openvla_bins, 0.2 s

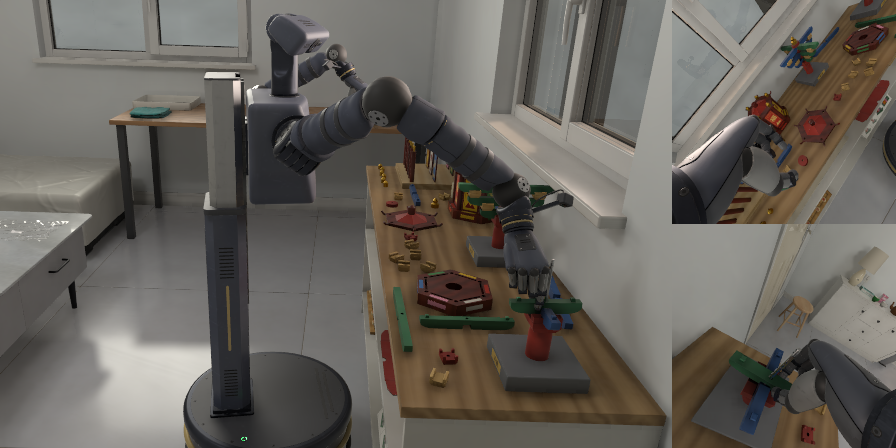R 390 149 1161, 13 93 34, -3 34 -94, 5, tips 16 32 125, 16 59 125, 6 45 62, -10 43 56, -22 42 51. L 83 -369 2035, -3 94 35, -91 -17 38, 21, tips 15 -22 124, 15 -72 125, 7 -44 74, -10 -40 66, -22 -39 59. Base. Camera 694, 3 -94 -35

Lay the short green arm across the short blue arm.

128 133 129 128 128 128 0 128 128 128 128 128 128 128 128 128 128 128 128 128 128 128 128 128 128 128 128 128 54 128 128 128 128 128 128 128 128 128 128 128 128 128 128 128 128 128 128
